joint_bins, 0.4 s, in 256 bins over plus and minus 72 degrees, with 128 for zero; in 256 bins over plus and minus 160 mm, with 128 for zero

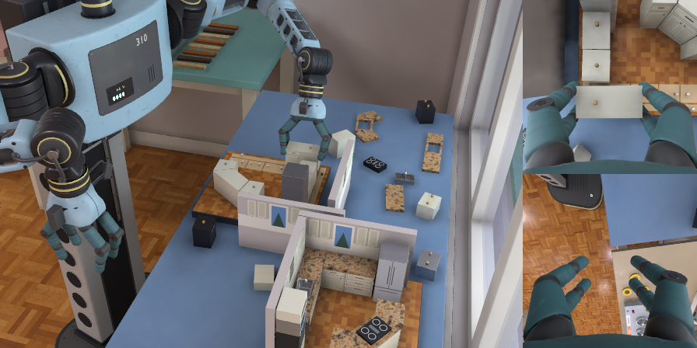R joints 88 96 -76 133 98 -98 28, 327 -350 227, 0 0 -100, 99 16 0, 56, tips 19 -36 131, 19 36 131, -19 36 131, -19 -36 131. L joints 66 91 -87 122 -82 54 -139, 378 288 83, 13 -41 -90, -96 -29 0, 76, tips 19 45 131, 19 -47 131, -19 -46 131, -19 46 132. Torso joints 703. Base. Camera 950 -786 894, -44 68 -59, 84 54 0

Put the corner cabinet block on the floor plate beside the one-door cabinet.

128 128 128 128 128 128 128 128 128 128 128 128 128 128 128 128 128 128 128 128 128 125 128 127 127 129 129 138 128 128 128 128 128 128 128 128 128 128 128 128 128 128 128 128
